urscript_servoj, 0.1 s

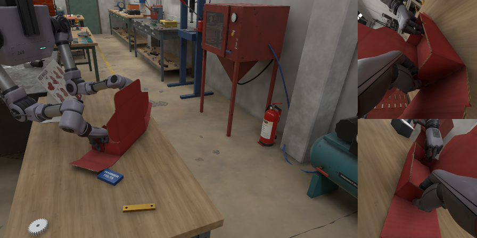R joints 22 -5 85 36 -93 -70, 528 -118 808, 4 8 -100, 22 97 9, 0, tips 14 38 124, 21 49 125, 5 52 124, -12 43 56, -28 40 50. L joints 12 -9 97 27 -73 -82, 563 124 828, 47 2 -88, -28 95 -12, 1, tips 11 -40 123, 21 -55 125, 5 -57 125, -12 -43 56, -28 -40 51. Torso joints 456. Base. Camera 1231 -862 1447, -35 82 -45, 92 39 1
servoj([0.3798, -0.0797, 1.4854, 0.6335, -1.6222, -1.2221]) # right
rq_move(255) # right
set_thumb([0.014, 0.038, 0.124]) # right
set_index([0.021, 0.049, 0.125]) # right
set_middle([0.005, 0.052, 0.124]) # right
set_ring([-0.012, 0.043, 0.056]) # right
set_little([-0.028, 0.040, 0.050]) # right
servoj([0.2177, -0.1499, 1.7004, 0.4751, -1.2798, -1.4244]) # left
rq_move(253) # left
set_thumb([0.011, -0.040, 0.123]) # left
set_index([0.021, -0.055, 0.125]) # left
set_middle([0.005, -0.057, 0.125]) # left
set_ring([-0.012, -0.043, 0.056]) # left
set_little([-0.028, -0.040, 0.051]) # left
set_torso([0.456])
set_base([0.000, 0.000, 0.0000])

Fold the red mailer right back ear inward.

servoj([0.3830, -0.0791, 1.4505, 0.6333, -1.6084, -1.2275]) # right
rq_move(254) # right
set_thumb([0.018, 0.065, 0.112]) # right
set_index([0.020, 0.035, 0.118]) # right
set_middle([0.005, 0.040, 0.118]) # right
set_little([-0.027, 0.039, 0.051]) # right
servoj([0.2332, -0.1566, 1.7584, 0.4591, -1.3464, -1.3873]) # left
rq_move(252) # left
set_thumb([0.012, -0.040, 0.122]) # left
set_index([0.021, -0.057, 0.125]) # left
set_middle([0.005, -0.058, 0.124]) # left
set_ring([-0.012, -0.042, 0.056]) # left
set_little([-0.027, -0.039, 0.051]) # left
